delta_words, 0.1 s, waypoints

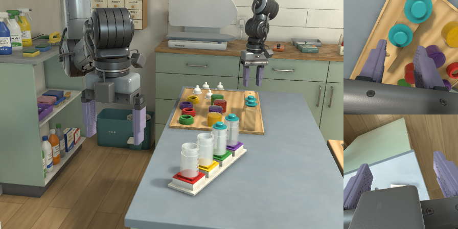R -108 324 764, 0 100 0, -95 0 32, 94. L 317 433 1541, 0 100 0, -98 0 -21, 42. Base. Camera 605, 1 35 94, 100 -2 0

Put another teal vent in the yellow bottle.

R right 0 ccw 1 L down 4 tipaway 0 B500500500
